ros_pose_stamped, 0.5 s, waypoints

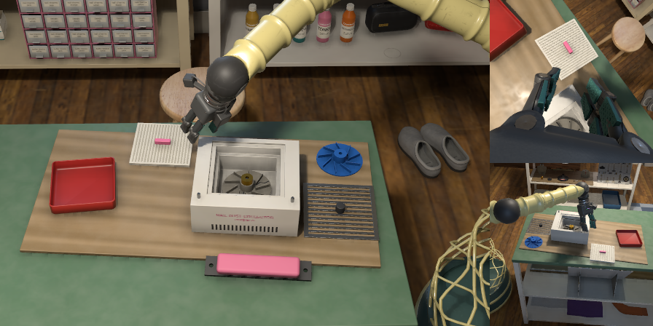R 911 3 147, 31 -31 -90, -72 -69 -1, 50. Base. Camera 717 1304 1332, 5 -71 -70, -100 -8 2
pose: {position: {x: 0.9115, y: 0.0029, z: 0.1474}, orientation: {x: 0.896, y: -0.385, z: 0.207, w: 0.083}}
gripper: {position: 0.0499}
base: {forward: 0.0000, left: 0.0000, turn_left: 0.000}

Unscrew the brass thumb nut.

pose: {position: {x: 0.8316, y: 0.0582, z: 0.1448}, orientation: {x: 0.779, y: -0.622, z: 0.064, w: 0.045}}
